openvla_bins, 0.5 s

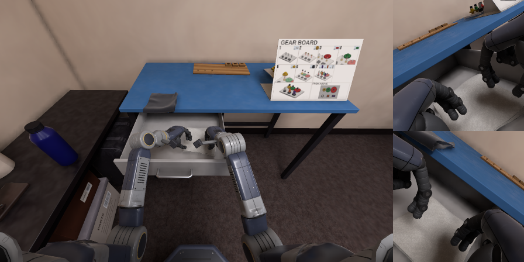R 58 56 705, -13 53 84, -11 -85 52, 30, tips 15 24 124, 23 69 126, 6 69 125, -10 40 66, -22 39 59. L -48 55 708, 40 55 73, -37 83 -42, 29, tips 15 -25 124, 24 -69 126, 6 -69 125, -10 -41 65, -22 -39 59. Base. Head 0 46. Camera 1323, 0 -70 -72

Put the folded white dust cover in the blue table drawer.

127 127 128 128 133 128 132 128 120 129 128 136 128 128 136 128 128 128 128 128 128 128 123 118 119 136 123 125 78 128 128 128 128 128 128 128 128 128 128 128 128 128 128 128 128 128 128 128 128
